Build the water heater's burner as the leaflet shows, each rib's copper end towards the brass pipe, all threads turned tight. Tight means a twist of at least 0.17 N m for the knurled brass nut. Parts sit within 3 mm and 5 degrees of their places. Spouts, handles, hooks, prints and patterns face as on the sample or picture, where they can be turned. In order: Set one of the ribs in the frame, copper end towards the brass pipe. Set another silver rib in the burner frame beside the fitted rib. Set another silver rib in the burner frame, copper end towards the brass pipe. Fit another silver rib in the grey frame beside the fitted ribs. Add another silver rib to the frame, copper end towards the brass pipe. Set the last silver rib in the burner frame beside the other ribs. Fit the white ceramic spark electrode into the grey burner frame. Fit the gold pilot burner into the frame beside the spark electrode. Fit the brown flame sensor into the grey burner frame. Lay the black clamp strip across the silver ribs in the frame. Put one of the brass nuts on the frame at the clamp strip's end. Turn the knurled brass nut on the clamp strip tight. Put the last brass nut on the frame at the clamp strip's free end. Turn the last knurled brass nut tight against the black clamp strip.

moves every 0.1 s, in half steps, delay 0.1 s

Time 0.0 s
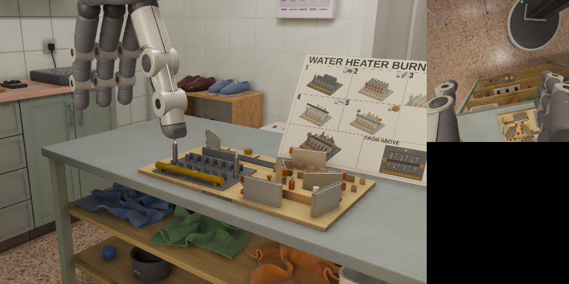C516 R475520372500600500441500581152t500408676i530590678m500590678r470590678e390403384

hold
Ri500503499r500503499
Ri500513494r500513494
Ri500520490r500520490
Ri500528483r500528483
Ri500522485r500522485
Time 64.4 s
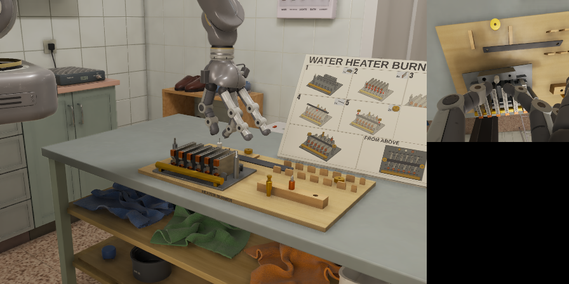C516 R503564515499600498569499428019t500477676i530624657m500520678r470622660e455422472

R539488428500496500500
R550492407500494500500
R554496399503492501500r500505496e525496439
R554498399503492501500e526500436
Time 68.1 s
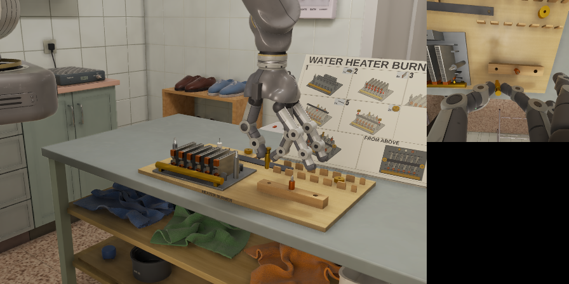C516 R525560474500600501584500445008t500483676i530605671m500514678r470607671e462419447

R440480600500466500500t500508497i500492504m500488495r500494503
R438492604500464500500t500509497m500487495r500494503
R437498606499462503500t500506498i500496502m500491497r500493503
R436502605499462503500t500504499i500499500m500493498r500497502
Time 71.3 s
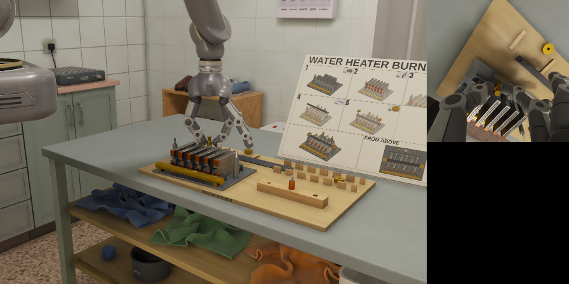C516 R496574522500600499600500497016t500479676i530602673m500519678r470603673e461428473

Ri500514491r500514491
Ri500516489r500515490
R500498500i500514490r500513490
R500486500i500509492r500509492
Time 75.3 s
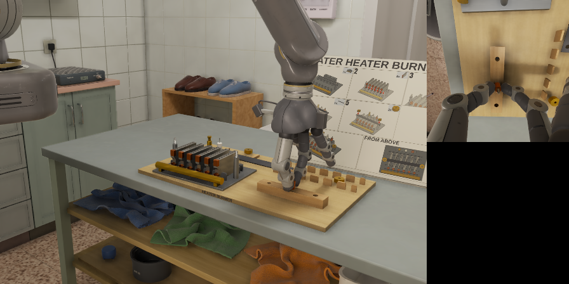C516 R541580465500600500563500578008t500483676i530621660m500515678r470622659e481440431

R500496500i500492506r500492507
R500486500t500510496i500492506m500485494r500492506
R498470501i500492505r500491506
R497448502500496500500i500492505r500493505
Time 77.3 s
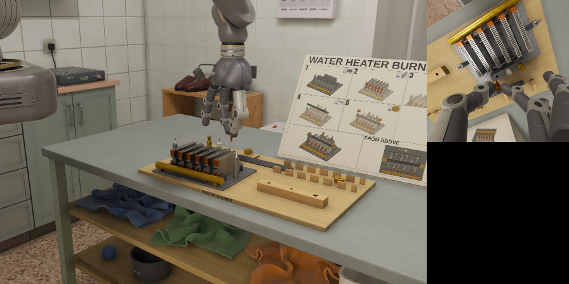C516 R509564513500600500459500591007t500484676i530595676m500514678r470597676e473431447

hold
R502488499
R505476492500502500500
R514474470500514500500
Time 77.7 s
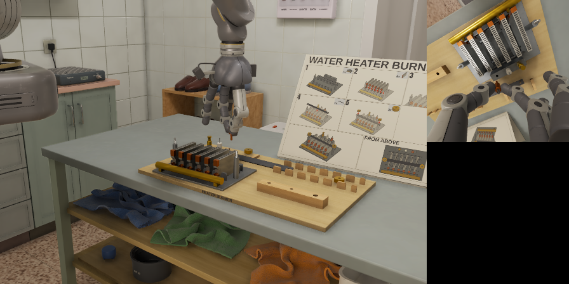C516 R510561512500600500460500592007t500484676i530594676m500514678r470597676e471429446

R527480442503530501500
R543488415506554501500
R553494397509574499500
R553504390509582499500
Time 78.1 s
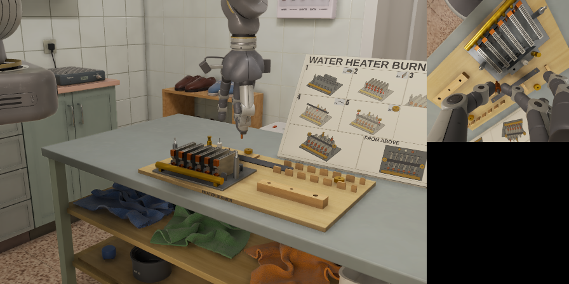C516 R520558492502600505507495600007t500484676i530594676m500514678r470597676e468424436

R551514394508582497500
R543530411505570497500
R532542435503552498500e513514480
R519544462502530496500
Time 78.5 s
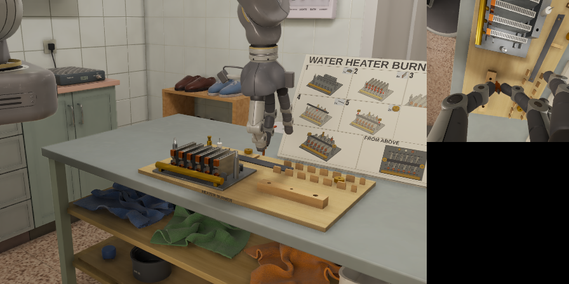C516 R528566474506600507553491585007t500484676i530594676m500514678r470597676e468425429

R509536485501514497500
R501518497
hold
hold
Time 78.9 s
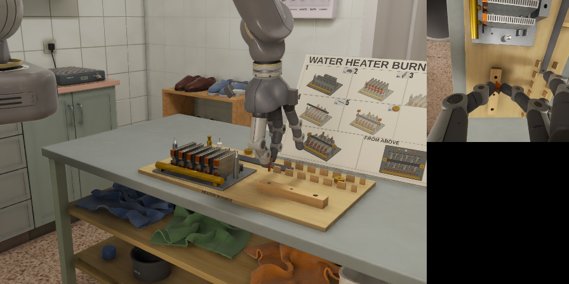C516 R529569473507599507555490583007t500484676i530594676m500514678r470597676e470427430

R500500500
R500504500
R500514500
R502526499501500497500
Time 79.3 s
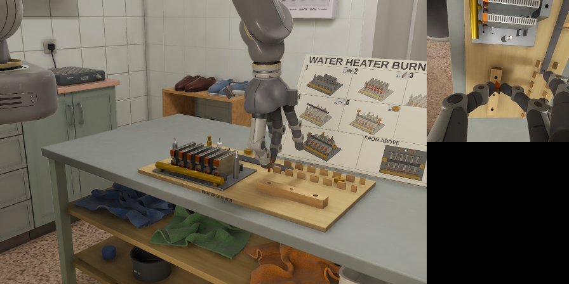C516 R529571473508599507555490583007t500484676i530594676m500514678r470597676e471428430

R502534499
R501536502
R501532502
R500524500
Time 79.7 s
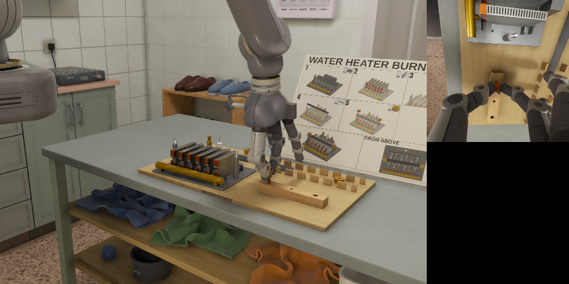C516 R529579473508599507555489583007t500484676i530594676m500514678r470597676e474432432

R499514498
hold
hold
Rt500508497m500489496
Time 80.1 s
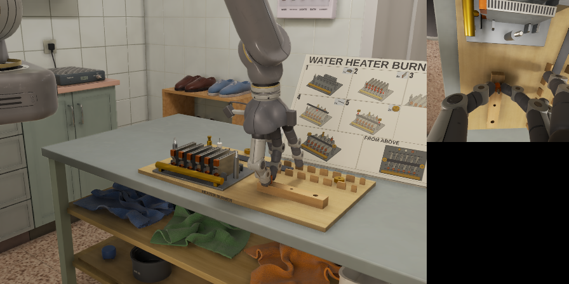C516 R529580473508599507555489583007t500484676i530594676m500514678r470597676e475433432

Rt500503499m500496499
Rt500499500m500501500
Rt500498500m500502500
Rt500496500m500503500
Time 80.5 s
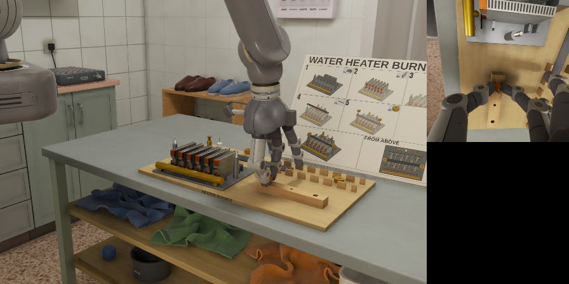C516 R529580473508599507555489583011t500482676i530594676m500517678r470597676e475433432

Rt500496500m500503500
Ri500504498r500503498
Ri500514493m500502500r500515491
Rt500498500i500522488r500517490
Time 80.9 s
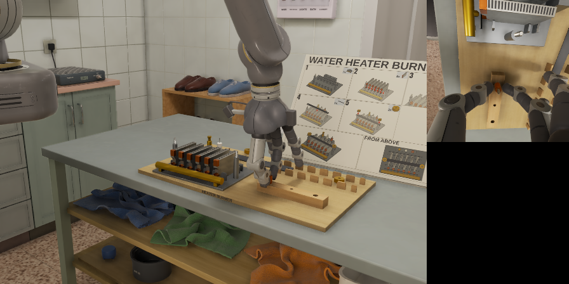C516 R529580473508599507555489583018t500478676i530603672m500520678r470605671e475433432

Ri500518489r500516490
Ri500514491m500501500r500514489
Ri500510492r500511491
R500498500i500507494
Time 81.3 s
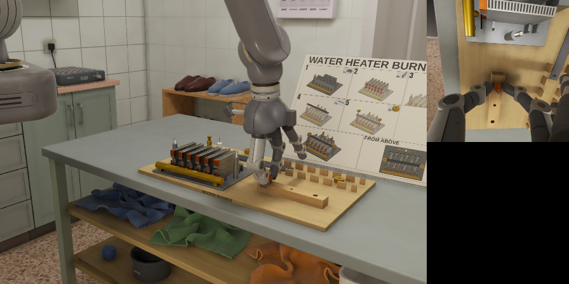C516 R529580473508599507555489583020t500477676i530621660m500520678r470620660e475433432

R500488500i500503497
R500474500i500505496
R500458500r500501499
R501448502498500504500t500498500m500502500
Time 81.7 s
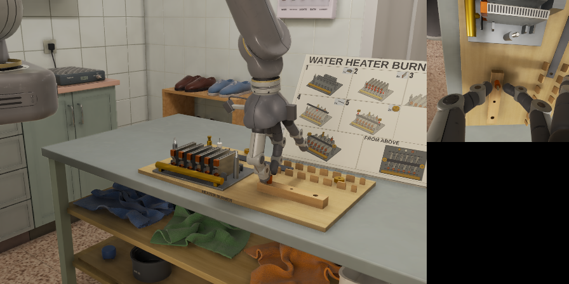C516 R529573473508599507555490583020t500477676i530624658m500521678r470624657e472429431

R504456502490500511500
R506472506486500516500
R504488507490500511500
hold
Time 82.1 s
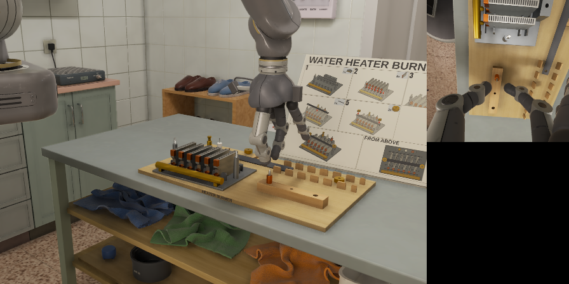C516 R530568474500600500556500583023t500476676i530625657m500522678r470624657e472429433

hold
hold
R500512500
R500524500501502502500
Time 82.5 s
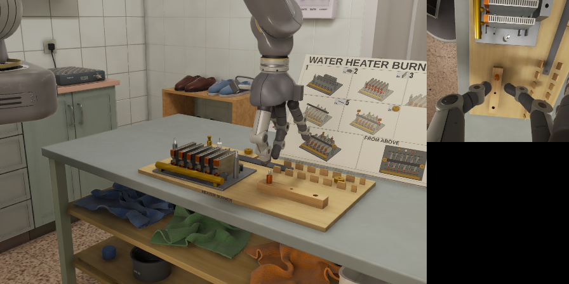C516 R530569474500600500556500583024t500475676i530625657m500522678r470624657e472429434

R502540499
R502550499
R500544500
R498528501t500504500m500495500
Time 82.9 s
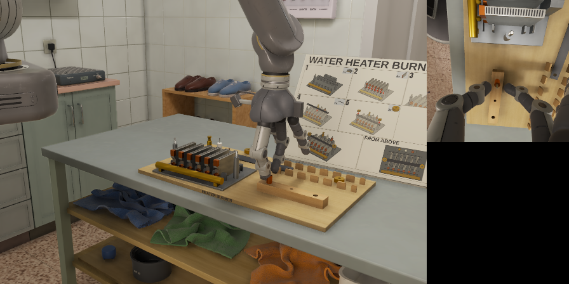C516 R530578474499600500556500583024t500475676i530625657m500522678r470624657e477435435

R498512501t500505500
R500502500t500505500m500494500
Rt500505500m500494500
Rt500505500m500494500
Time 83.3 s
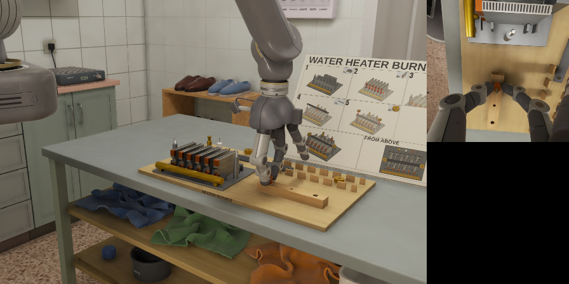C516 R530580474500600500556500583012t500480676i530625657m500516678r470624657e478436435

Rt500505500m500494500
Rt500502499i500499501m500496498
Rt500505498i500496503m500491496r500496504
Rt500508496i500493506m500486493r500493506
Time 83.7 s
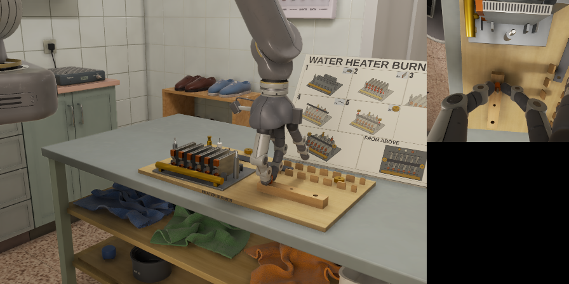C516 R530580474500600500556500583009t500482676i530624658m500514678r470624657e478436435

Rt500509496i500493506m500485493r500493506
R500498500t500510496i500492506m500485494r500492506
R500486500i500492506r500492506
R500470500i500492506r500492506
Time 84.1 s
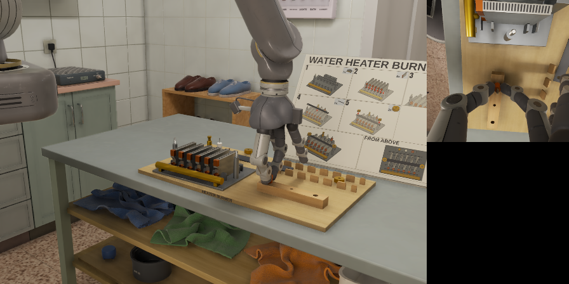C516 R530578474500600500556500583007t500483676i530613666m500514678r470613666e477435435

R498446501498496501500i500492505r500492505e478472488
R495428508498490501500i500492505r500492505
R486428526500476500500i500492505r500492505
R473440548500460500500i500492504r500492504
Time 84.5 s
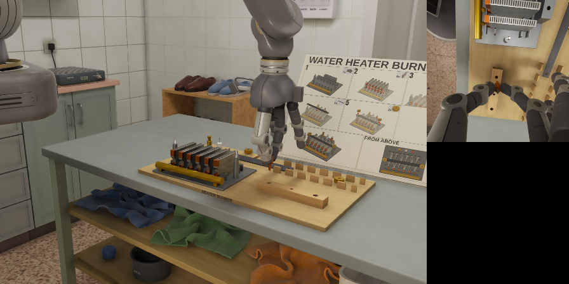C516 R528563477500600500544500590007t500483676i530604672m500514678r470604672e471428433

R462458574500444500500
R452476592498430501500
R447490600498424501500i500495502r500495502
R446500601500424500500
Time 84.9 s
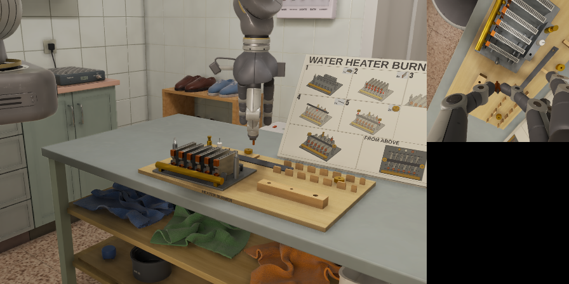C516 R518558495500600499498501600007t500483676i530598675m500514678r470598675e468425440

R451512590501436502500e516520533
R459520578501452502500e520524532
R475524549502472499500e514520526
R487522525502488499500
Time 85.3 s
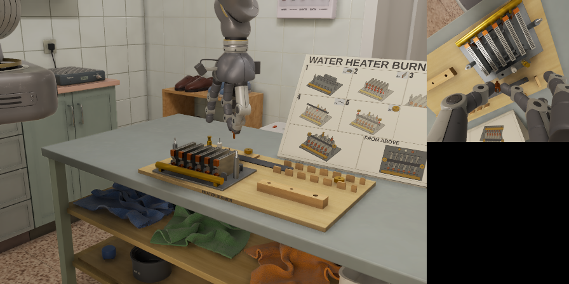C516 R510562512500600499461501592007t500483676i530595676m500514678r470595676e472429447

R493512507
hold
hold
R500500500500500500500
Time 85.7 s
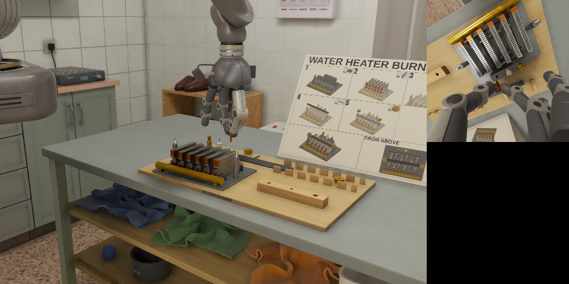C516 R509564513500600500460500591007t500483676i530595676m500514678r470595676e472430448

R502502499
R501514497504500502500
R501528497507500503500
R500536496506500501500
R501536497
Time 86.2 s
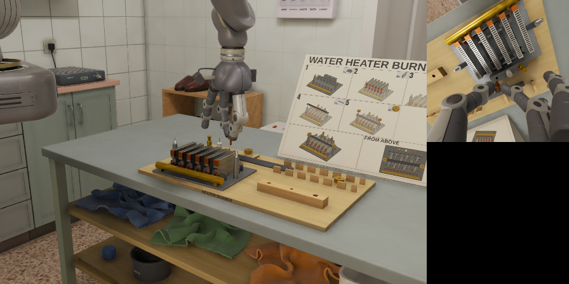C516 R509569512499600503459497591007t500483676i530595676m500514678r470595676e475433446

R500532500
R500524500
R500512500
hold
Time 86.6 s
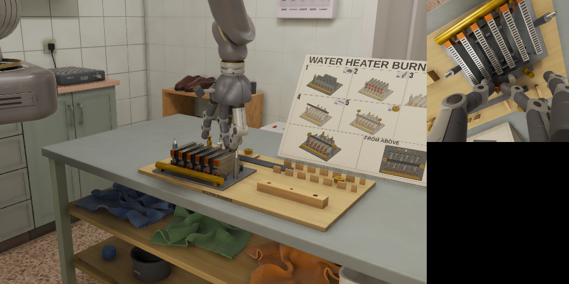C516 R509574512499600503459497591007t500483676i530595676m500514678r470595676e477436448

hold
R500500500t500507497m500488495
Rt500502499m500496498
Rt500499500m500501500
Rt500498500m500502500
Rt500497500m500503500
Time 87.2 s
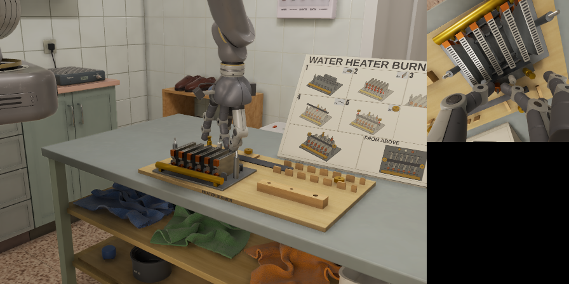C516 R509574513499600503459497591010t500482676i530595676m500515678r470595676e477436448

Rt500496500m500504500
Rt500496500
Rt500498500i500514493m500503500r500514493
Ri500515492r500515492
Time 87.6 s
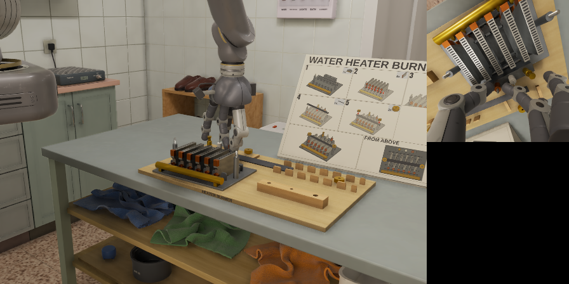C516 R509574513499600503459497591018t500478676i530598675m500520678r470598675e477436448

Ri500513493
hold
hold
R500498500
